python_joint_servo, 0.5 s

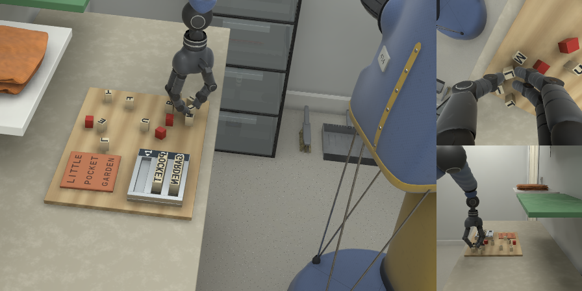R joints 119 44 -119 129 -71 10 159, 596 -220 49, 1 0 -100, 97 23 1, 16, tips 0 -21 176, 15 19 178, -15 17 178. Torso joints 544. Base. Camera 955 1358 1148, -22 -76 -61, -97 21 9
arm.servo_j([2.077, 0.765, -2.085, 2.254, -1.236, 0.174, 2.767])
arm.gripper.move(0.016)
arm.move_thumb(0.000, -0.021, 0.176)
arm.move_index(0.015, 0.019, 0.178)
arm.move_middle(-0.015, 0.017, 0.178)
torso.move(0.544)
base.move(0.000, 0.000, 0.000)

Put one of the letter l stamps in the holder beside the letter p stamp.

arm.servo_j([2.133, 0.758, -2.067, 2.248, -1.253, 0.244, 2.723])
arm.gripper.move(0.000)
arm.move_thumb(0.000, -0.015, 0.174)
arm.move_index(0.015, 0.013, 0.176)
arm.move_middle(-0.015, 0.014, 0.176)
torso.move(0.545)
